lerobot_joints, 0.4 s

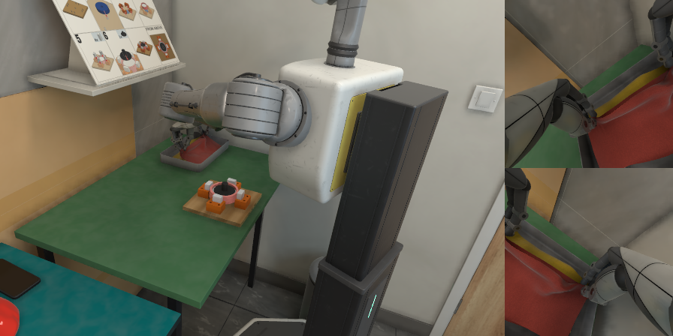R joints 47 34 -34 65 50 -56 2, 815 -293 70, 0 0 -100, 93 37 0, 0, tips 17 44 134, 26 60 136, 7 60 135, -11 47 60. L joints 80 2 -97 56 50 -71 107, 745 -112 67, 0 0 -100, -93 -37 0, 0, tips 18 -44 133, 25 -59 135, 7 -57 134, -11 -47 61. Torso joints 758. Base. Camera -330 735 696, 56 -69 -46, -74 -67 10
{"right_j1.pos": 47.1, "right_j2.pos": 33.7, "right_j3.pos": -33.7, "right_j4.pos": 64.7, "right_j5.pos": 49.6, "right_j6.pos": -56.3, "right_j7.pos": 2.1, "right_grip.pos": 0, "right_thumb_x.pos": 17.4, "right_thumb_y.pos": 43.5, "right_thumb_z.pos": 133.7, "right_index_x.pos": 25.7, "right_index_y.pos": 59.9, "right_index_z.pos": 135.9, "right_middle_x.pos": 6.9, "right_middle_y.pos": 60.3, "right_middle_z.pos": 134.6, "right_ring_x.pos": -10.6, "right_ring_y.pos": 46.9, "right_ring_z.pos": 60.2, "left_j1.pos": 79.6, "left_j2.pos": 2.5, "left_j3.pos": -97.1, "left_j4.pos": 55.7, "left_j5.pos": 50.4, "left_j6.pos": -70.7, "left_j7.pos": 107.3, "left_grip.pos": 0, "left_thumb_x.pos": 17.6, "left_thumb_y.pos": -44.0, "left_thumb_z.pos": 133.2, "left_index_x.pos": 25.4, "left_index_y.pos": -59.2, "left_index_z.pos": 135.0, "left_middle_x.pos": 6.7, "left_middle_y.pos": -57.0, "left_middle_z.pos": 134.4, "left_ring_x.pos": -10.8, "left_ring_y.pos": -46.6, "left_ring_z.pos": 60.5, "t1.pos": 758.2, "forward.pos": 0.0, "left.pos": 0.0, "turn_left.pos": 0.0}

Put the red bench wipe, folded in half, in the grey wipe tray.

{"right_j1.pos": 48.2, "right_j2.pos": 32.4, "right_j3.pos": -34.2, "right_j4.pos": 61.3, "right_j5.pos": 49.9, "right_j6.pos": -54.8, "right_j7.pos": 0.7, "right_grip.pos": 0, "right_thumb_x.pos": 19.5, "right_thumb_y.pos": 61.3, "right_thumb_z.pos": 126.6, "right_index_x.pos": 23.7, "right_index_y.pos": 49.6, "right_index_z.pos": 131.4, "right_middle_x.pos": 6.6, "right_middle_y.pos": 52.1, "right_middle_z.pos": 130.4, "right_ring_x.pos": -10.6, "right_ring_y.pos": 47.0, "right_ring_z.pos": 60.2, "left_j1.pos": 79.3, "left_j2.pos": 1.4, "left_j3.pos": -97.9, "left_j4.pos": 52.3, "left_j5.pos": 51.1, "left_j6.pos": -68.7, "left_j7.pos": 106.0, "left_grip.pos": 0, "left_thumb_x.pos": 18.5, "left_thumb_y.pos": -60.8, "left_thumb_z.pos": 126.2, "left_index_x.pos": 23.3, "left_index_y.pos": -49.9, "left_index_z.pos": 131.2, "left_middle_x.pos": 5.5, "left_middle_y.pos": -48.9, "left_middle_z.pos": 130.4, "left_ring_x.pos": -10.8, "left_ring_y.pos": -46.6, "left_ring_z.pos": 60.6, "t1.pos": 758.1, "forward.pos": 0.1, "left.pos": 0.0, "turn_left.pos": 0.0}
